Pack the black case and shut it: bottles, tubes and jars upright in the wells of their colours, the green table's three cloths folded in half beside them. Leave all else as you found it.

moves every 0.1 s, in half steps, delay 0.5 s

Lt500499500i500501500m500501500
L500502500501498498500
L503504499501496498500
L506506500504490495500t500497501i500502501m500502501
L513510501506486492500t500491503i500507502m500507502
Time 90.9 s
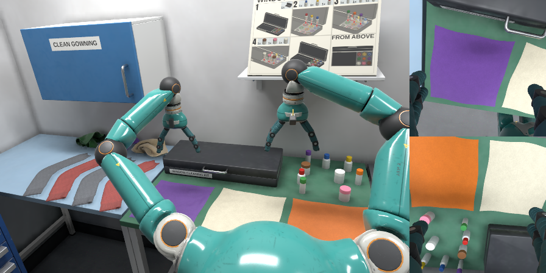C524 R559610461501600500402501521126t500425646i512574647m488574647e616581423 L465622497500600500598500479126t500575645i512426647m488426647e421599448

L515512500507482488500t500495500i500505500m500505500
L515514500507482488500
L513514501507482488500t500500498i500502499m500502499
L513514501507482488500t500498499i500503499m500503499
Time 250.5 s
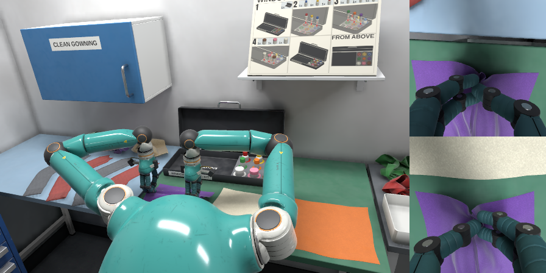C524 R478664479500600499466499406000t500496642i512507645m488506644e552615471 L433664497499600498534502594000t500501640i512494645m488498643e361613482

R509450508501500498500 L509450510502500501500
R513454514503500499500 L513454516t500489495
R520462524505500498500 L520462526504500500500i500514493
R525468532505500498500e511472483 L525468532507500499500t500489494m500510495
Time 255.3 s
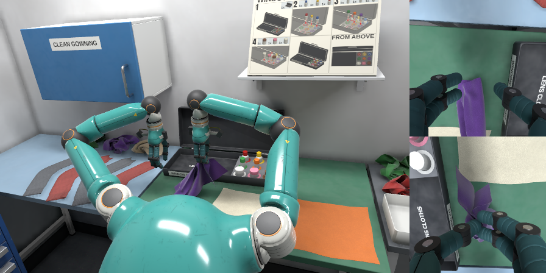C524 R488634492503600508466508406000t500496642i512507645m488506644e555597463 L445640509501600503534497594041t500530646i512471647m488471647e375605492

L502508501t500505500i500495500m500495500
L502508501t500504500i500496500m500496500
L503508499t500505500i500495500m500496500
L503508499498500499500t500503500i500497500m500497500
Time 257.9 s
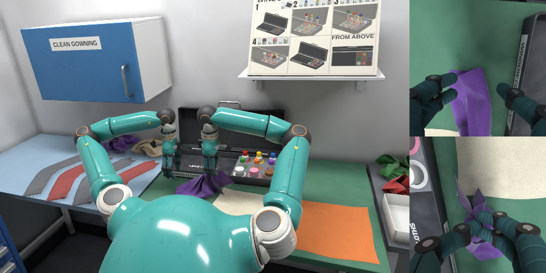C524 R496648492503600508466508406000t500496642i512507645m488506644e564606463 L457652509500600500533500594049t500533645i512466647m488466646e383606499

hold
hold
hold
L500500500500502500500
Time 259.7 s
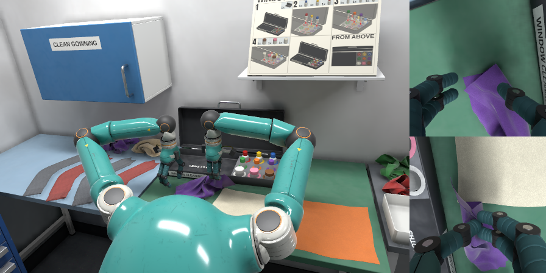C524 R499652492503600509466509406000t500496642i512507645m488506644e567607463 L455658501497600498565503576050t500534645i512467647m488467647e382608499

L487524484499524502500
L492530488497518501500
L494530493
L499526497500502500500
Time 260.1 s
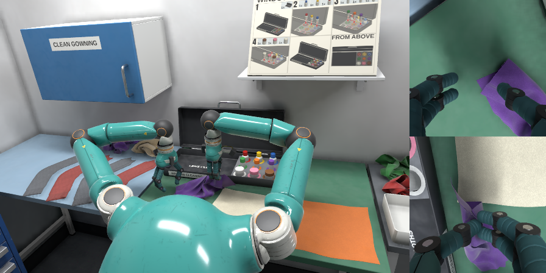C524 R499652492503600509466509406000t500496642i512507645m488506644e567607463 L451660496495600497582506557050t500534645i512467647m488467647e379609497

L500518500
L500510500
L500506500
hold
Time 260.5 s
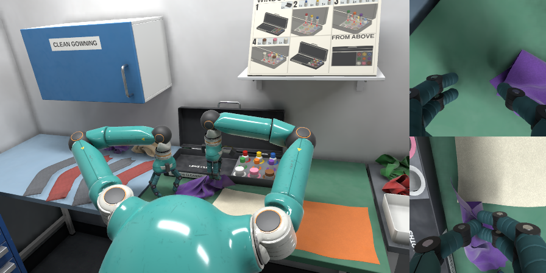C524 R499652492503600509466509406000t500496642i512507645m488506644e567607463 L449665493494600497590507544050t500534645i512467647m488467647e377611497

hold
L496504498t500501501
L492504499
L486504496t500501501
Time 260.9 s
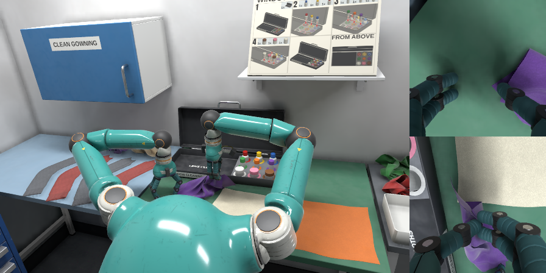C524 R499652492503600509466509406000t500496642i512507645m488506644e567607463 L448669493494600497590507543049t500534645i512467647m488467647e377612497

L483506495
L479506493
L477506492t500495500
L477506492t500493499
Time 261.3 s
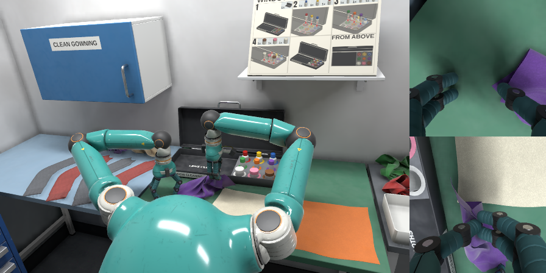C524 R499652492503600509466509406000t500496642i512507645m488506644e567607463 L448669493494600497590506543050t500534645i512467647m488467647e377612497

L477506492t500492499
L477506492t500491499
L477504492t500491499
L477504492t500491499
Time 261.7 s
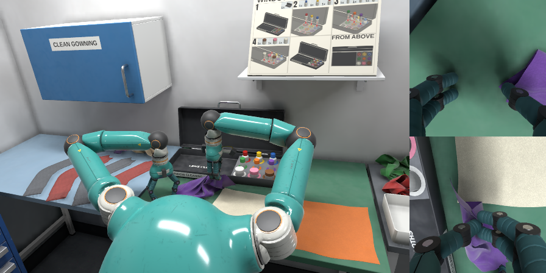C524 R499652492503600509466509406000t500496642i512507645m488506644e567607463 L445669492495600498590506543056t500540646i512467647m488467647e374612495

L477504492
L482504492t500494499
L485504494
L488504497499500502500
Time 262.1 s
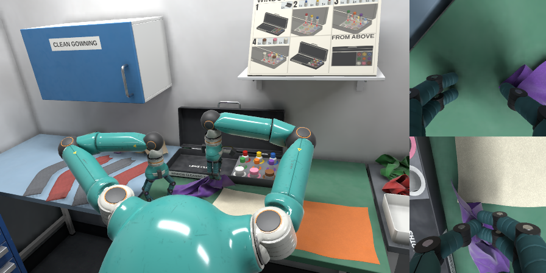C524 R499652492503600509466509406000t500496642i512507645m488506644e567607463 L441669491495600498590506543053t500537646i512467647m488467647e370613491

L492504499t500496500
L494504498t500497500
hold
Lt500497500
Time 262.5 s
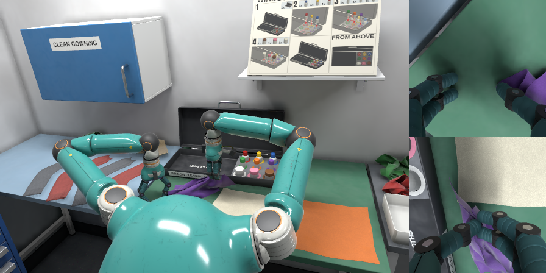C524 R499652492503600509466509406000t500496642i512507645m488506644e567607463 L437669489495600497590506543048t500533645i512467647m488467647e366613488

hold
L496502498t500498500
L496498498
L497490501499498502500t500499500i500499500m500499500
L504478506500490500500
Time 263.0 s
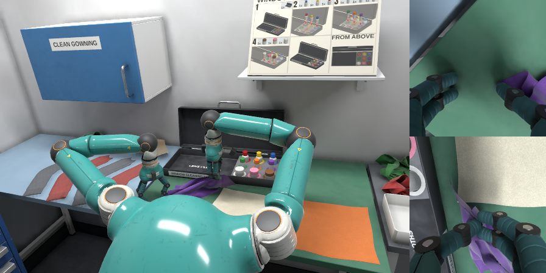C524 R499652492503600509466509406000t500496642i512507645m488506644e567607463 L436669489495600498590506543049t500533645i512467647m488467647e365613487

L511472509500482500500t500504500
L514474513503476499500i500499500m500499500
L514478513503472499500t500504500i500498500m500498500
L513480514501472498500e511488505
L515482515502472496500t500502500i500498500m500498500
L516480513503472497500
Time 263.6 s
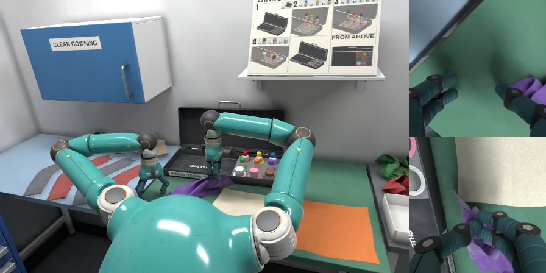C524 R498652492503600509466509406000t500496642i512507645m488506644e567607463 L436667489495600497589506546048t500532645i512467647m488466647e365613487

L516480513503472499500t500502500i500498500m500498500
L515480515501472498500
L513482514502472496500t500502500i500498500m500498500
L511484511503476497500
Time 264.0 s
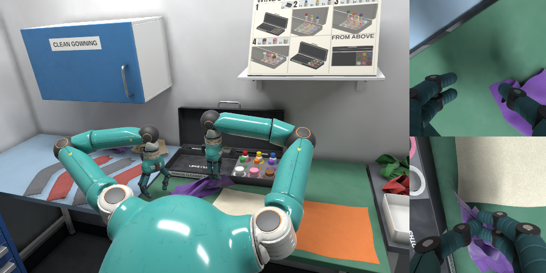C524 R499652492503600509466509406000t500496642i512507645m488506644e567607463 L439661492496600497578505563053t500536645i512465647m488465647e367611488

L509488508503482499500
L507492505500488500500
L505496504500494500500
hold
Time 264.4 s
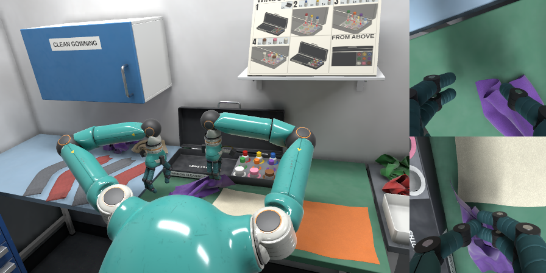C524 R499652492503600509466509406000t500496642i512507645m488506644e567607463 L443657495498600498563502578057t500537645i512464647m488463646e370609490

L500500500500498500500
hold
L500500500
hold
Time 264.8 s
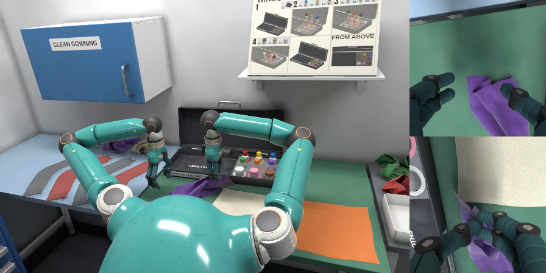C524 R499652492503600509466509406000t500496642i512507645m488506644e567607463 L445654497500600500550500586059t500539645i512462647m488462646e371609491

R501500503 L501500503 B499500500
R503500508 L503500508 B496500500
R505500513 L505500513 B493500500
R506500516 L506500518 B490500500
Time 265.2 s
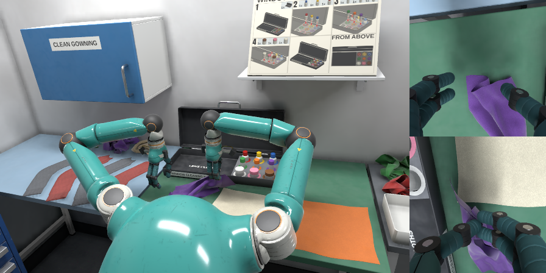C524 R499652492503600509466509406000t500496642i512507645m488506644e567607463 L445654497500600500549500587059t500539645i512462647m488462646e372608491

R507500520 L507500520 B489500500
R507500525 L508500523 B487500500
R510500528 L511500526 B486500500
R509500525 L511500526 B486500501
R509500525 L508500527 B486500501
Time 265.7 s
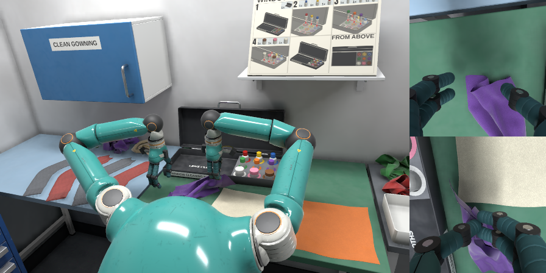C524 R499652492503600509466509406000t500496642i512507645m488506644e567608461 L445654498500600500549500587059t500539645i512462647m488462646e372609491

R511500526 L508500527e508496506 B486500500
R510500524 L508500523e509492504 B487500500
R507500518 L509500519e508498506 B489500500
R505500515 L508500517 B491500500
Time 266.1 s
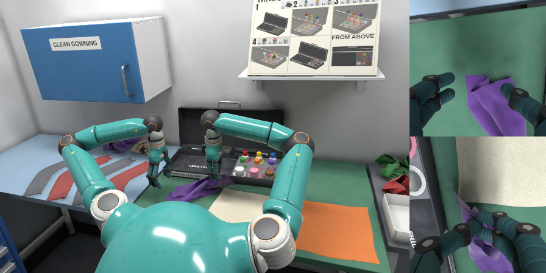C524 R499652492503600508466509406000t500496642i512507645m488506644e564609457 L445654498500600499549501587059t500539645i512462647m488462646e373609487

R505500513 L505500515 B494500500
R503498508500500500500 B496500500
R500500504
hold
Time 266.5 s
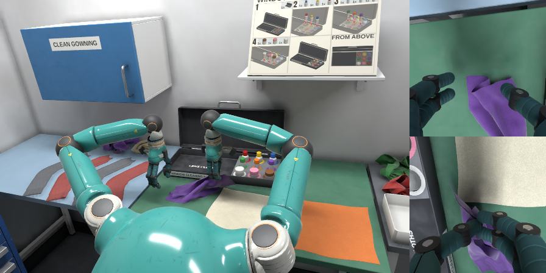C524 R498652492503600509467509406000t500496642i512507645m488506644e562610452 L445654497500600499549501587059t500539645i512462647m488462646e373608483

hold
hold
L500500500
hold
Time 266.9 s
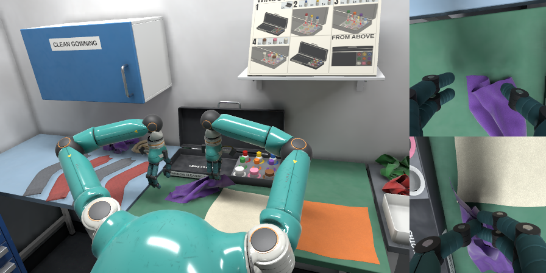C524 R498652492503600508467509406000t500496642i512507645m488506644e560610449 L445654497500600500549500587059t500539645i512462647m488462646e373608481

hold
L503502499501504498500
L503504497502510496500
L506506496504518495500t500496500i500503500m500503500
L510508498505524493500t500497500
L512510497505528493500t500496500i500504500m500504500
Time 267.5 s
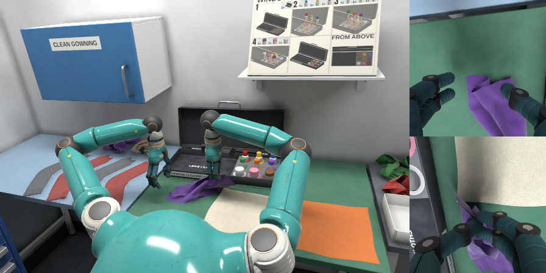C524 R498652492503600508467509406000t500496642i512507645m488506644e560610449 L445654497500600500549500587059t500539645i512462647m488462646e373608481

L512510497508530492500t500490499i500508499m500508499
L510510496508530492500t500498500i500502500m500502500
L510510496506528492500t500492499i500506499m500506499
L513510495506528492500t500501501i500500501m500500501
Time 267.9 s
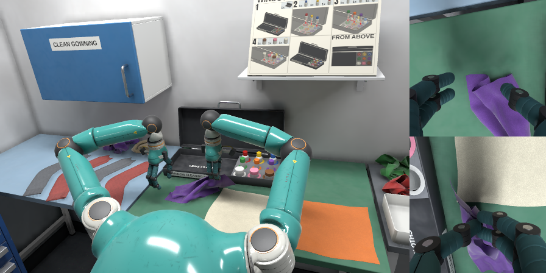C524 R498652492503600508467509406000t500496642i512507645m488506644e560610449 L446655497503600502557497582056t500537645i512463647m488463646e372609481

L510510496506528492500t500500501i500502501m500502501
L510510496506528492500t500498500i500502500m500502500
L512508497506530492500t500499500i500503500m500503500
L512510497506530492500t500496499i500503499
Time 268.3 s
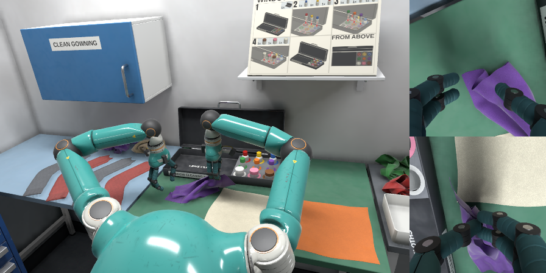C524 R498652492503600508467509406000t500496642i512507645m488506644e560610449 L449657496508600505572491569044t500531645i512469646m488469646e371610480

L510512496506528492500t500499500i500502500m500503500
L510518496505526493500t500496499i500503499
L510526496505524493500t500500501i500501500m500501500
L505528498504514495500t500497500i500502500m500503500e493502495
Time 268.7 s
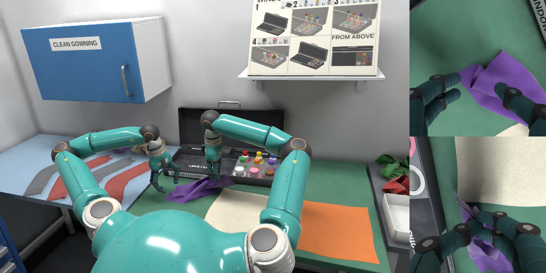C524 R498652492503600508467509406000t500496642i512507645m488506644e560610449 L451659495516599507584483551042t500530645i512471647m488470647e369612480

L500524500501504498500t500501501i500500501m500501500
L501518498t500501500m500499500
L500514500m500499500
hold
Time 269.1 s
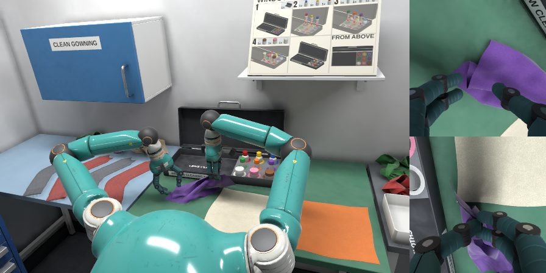C524 R498652492503600508467509406000t500496642i512507645m488506644e560610449 L454662495523597507592477530036t500527645i512473646m488474647e367614479

hold
hold
hold
R498500499 L499502497i500499500
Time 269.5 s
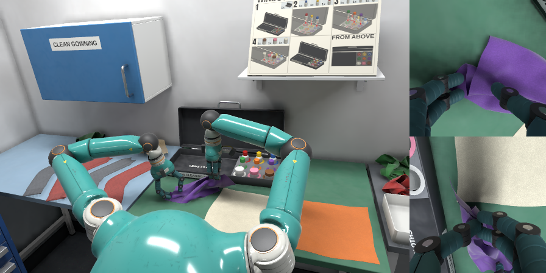C524 R498652492503600508467509406000t500496642i512507645m488506644e560610449 L455668494525597506594474524035t500527645i512474647m488474647e366615479

L496502494500498500500
R494500498 L493502486500494500500
R493500495 L489502480500492500500
R492500492 L486500477500492500500m500498501
R492500494 L488500477500490500500i500497501
R492500494 L488500477498490499500
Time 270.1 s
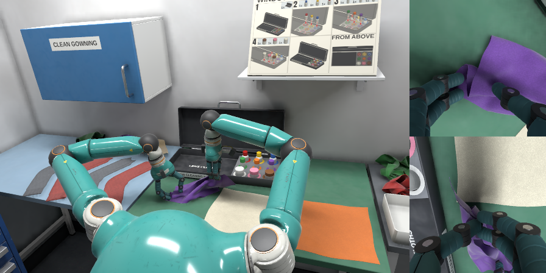C524 R498652492503600508467509406000t500496642i512507645m488506644e560610449 L455668494525597507594474524035t500527645i512475646m488475646e366615479

R492500494 L488502477498492499500i500497501m500497501
R492498494 L488502477500492500500
R492498494 L488502477500492500500
R492500492 L488502477500492500500
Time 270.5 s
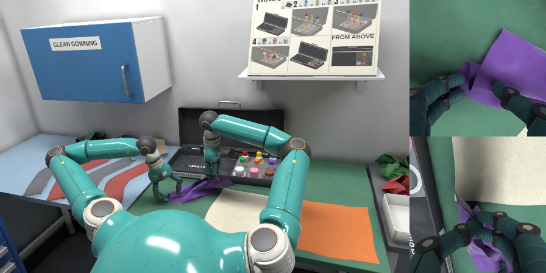C524 R497652490503600508467509406000t500496642i512507645m488506644e559610450 L452668490524597508592474530034t500527645i512475646m488475646e364615476

R493500495 L488502477497490501500i500496501m500496500
R493500495 L489502480497492501500
R495500496 L491502485500494500500
L495502491e496514500
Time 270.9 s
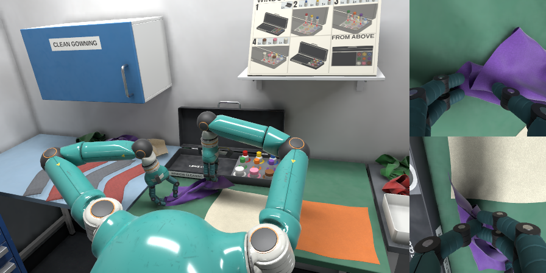C524 R495652489503600509467509406000t500496642i512507645m488506644e558610450 L450668485524597510590474536035t500527645i512475646m488475647e361614473

R498500499 L496502494500498500500e499528508
Li500496501m500500501e499524508
hold
Li500495501m500501500
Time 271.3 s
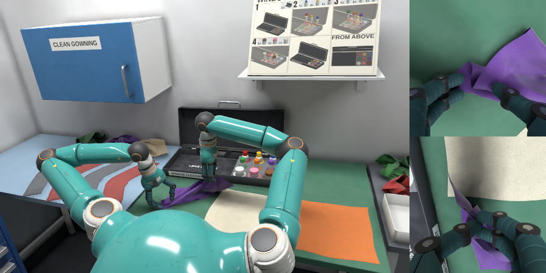C524 R493652488503600508467509406000t500496642i512507645m488506644e558610450 L448668481523597511587474542035t500527645i512475646m488474646e359614471

hold
Li500495501
hold
hold
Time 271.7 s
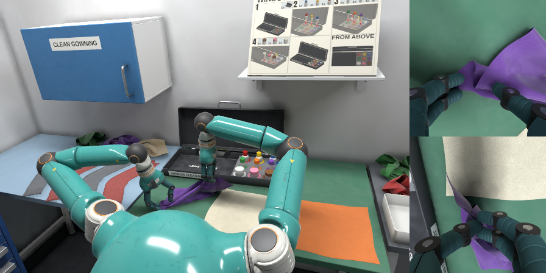C524 R493652488503600509467509406000t500496642i512507645m488506644e557610450 L447668480523597512587474543036t500527645i512475646m488473646e359618472

R499500502
Li500494501
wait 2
L500500500500496500500e500508504
L501498503501492498500t500502500i500492501m500499500e501516507
L500494504502484496500e504526510
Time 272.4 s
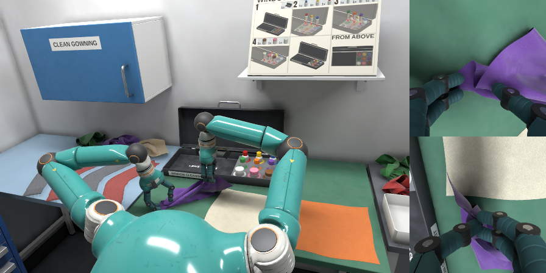C524 R493652488503600508467509406000t500496642i512507645m488506644e557610450 L447668480523597512587474543036t500527645i512475646m488474647e359618472

L501492507502476496500t500503500i500493501m500497500e505524513
L502494505499474497500i500498500e510514513
L502496505498474499500t500503500i500501499m500496500
L501500507498474499500i500502499
L503500508498474499500t500503500i500500499m500497500
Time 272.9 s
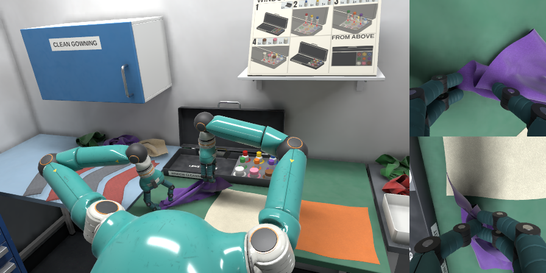C524 R493652488503600508467509406000t500496642i512507645m488506644e557610450 L447668480523596513585473545037t500527645i512472647m488474647e359620473

L501500507496474500500i500499500
L501500507495474502500t500503500i500497500m500497500
L501502507495474502500i500498500
L504502506495474502500t500503500i500498500m500497500
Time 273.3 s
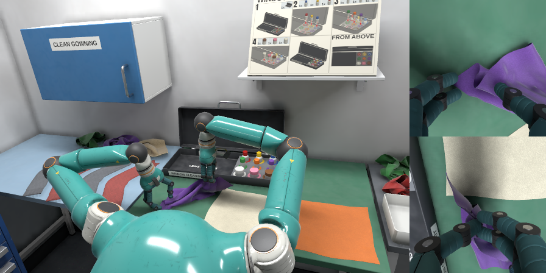C524 R493652488503600508467509406000t500496642i512507645m488506644e557610450 L447666481522596517573472563045t500531645i512468647m488470647e361624476

L504506506491480507500
L504510506483486510500
L504510506480494511500
L502510505479500513500
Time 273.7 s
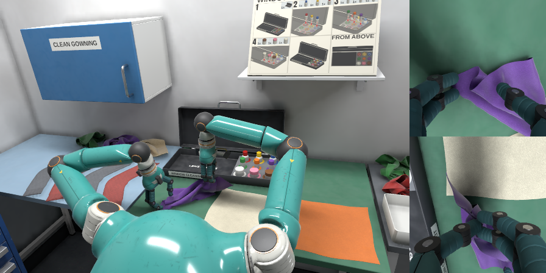C524 R493652488503600508467509406000t500496642i512507645m488506644e557610450 L447667483518597518561474575048t500533645i512467646m488468647e363625479

L501510503482500512500
L501510503485500509500
L501506503490502504500i500498501
L500506500494500504500
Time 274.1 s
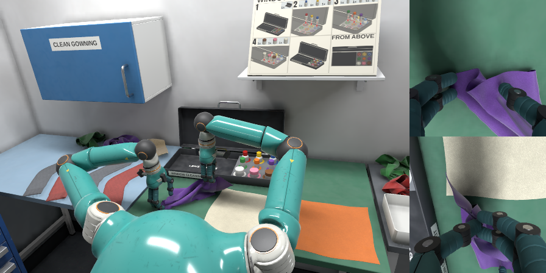C524 R493652488503600508467509406000t500496642i512507645m488506644e557610450 L448668484511599513549483586053t500536645i512466646m488465647e368627483

L500506500
hold
hold
Li500501500
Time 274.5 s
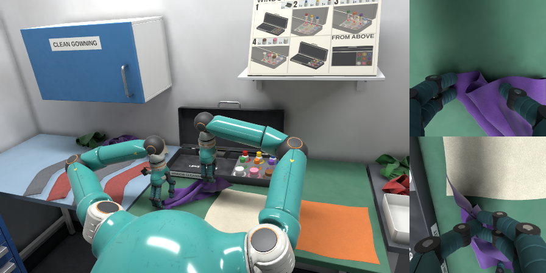C524 R493652488503600508467509406000t500496642i512507645m488506644e557610450 L448670484503600499549500587053t500536645i512466646m488465647e374629487

Lt500503501i500498500m500497500
Lt500504501
Lt500506501i500495499m500496500
R500502500 L499506497t500508501m500497500
R499502497 Lt500509501i500497500m500497500
Lt500511500i500497500m500496500
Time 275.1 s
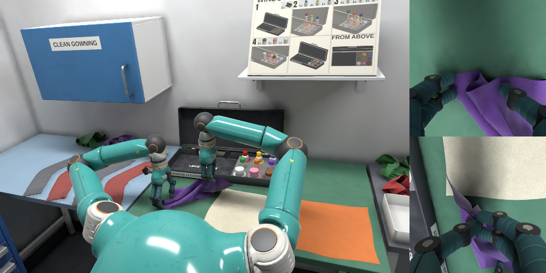C524 R493652488503600508467509406000t500496642i512507645m488506644e557610450 L448669485501600497549502587054t500536645i512464647m488465647e375630488

Lt500511500
R499502497 L500506500t500514500i500496500m500496500
Lt500513500m500497500
R499502497 Lt500515500i500495500m500495500
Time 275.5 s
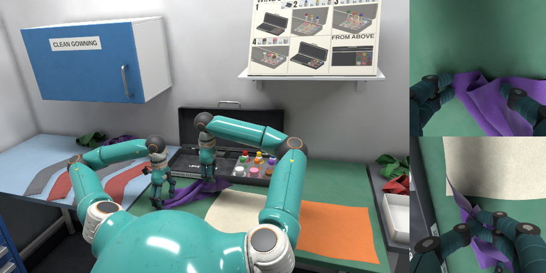C524 R493652488503600509467509406000t500496642i512507645m488506644e557610450 L448669484501600497549502587060t500538645i512460646m488461647e375630488

R497502497 Lt500513500
R497502497 L500506500t500514499i500495500m500495500
R497502497 Lt500513499i500495500m500495500
R498502495 Lt500512499i500495500m500495500
